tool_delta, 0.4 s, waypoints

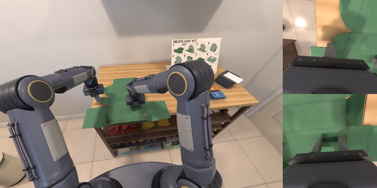R -36 608 452, -2 98 18, 99 0 14, 50. L -288 577 484, -2 100 0, 99 2 15, 0. Base. Head -8 47. Camera 624, 0 73 68, 100 0 0

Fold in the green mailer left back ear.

R498500511500500500501 L500489531498500501500 B500500500
